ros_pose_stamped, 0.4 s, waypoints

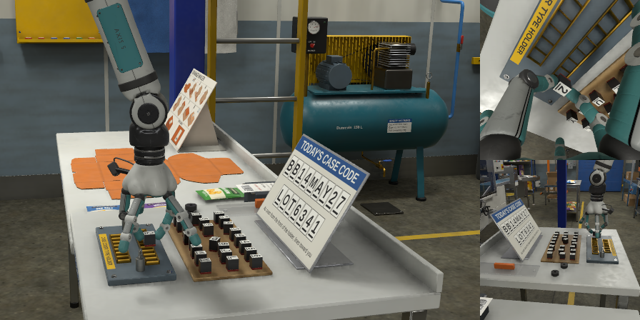R 504 -124 61, 0 0 -100, 94 -35 0, 86, tips 0 -18 146, 111 -36 130, 9 14 146, -69 95 129, -111 -36 130. Base. Camera 178 -1453 563, 35 90 -25, 93 -35 2
pose: {position: {x: 0.5036, y: -0.1240, z: 0.0610}, orientation: {x: -0.822, y: -0.569, z: -0.001, w: 0.001}}
gripper: {position: 0.0859}
thumb: {thumb_x: 0.0000, thumb_y: -0.0184, thumb_z: 0.1463}
index: {index_x: 0.1109, index_y: -0.0360, index_z: 0.1297}
middle: {middle_x: 0.0091, middle_y: 0.0141, middle_z: 0.1464}
ring: {ring_x: -0.0692, ring_y: 0.0952, ring_z: 0.1293}
little: {little_x: -0.1109, little_y: -0.0360, little_z: 0.1297}
base: {forward: 0.0000, left: 0.0000, turn_left: 0.000}

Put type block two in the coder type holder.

pose: {position: {x: 0.5045, y: -0.1247, z: 0.0410}, orientation: {x: -0.825, y: -0.566, z: -0.001, w: 0.001}}
gripper: {position: 0.0713}
thumb: {thumb_x: 0.0000, thumb_y: -0.0139, thumb_z: 0.1442}
index: {index_x: 0.1123, index_y: -0.0370, index_z: 0.1291}
middle: {middle_x: 0.0058, middle_y: 0.0072, middle_z: 0.1428}
ring: {ring_x: -0.0691, ring_y: 0.0948, ring_z: 0.1293}
little: {little_x: -0.1123, little_y: -0.0370, little_z: 0.1291}
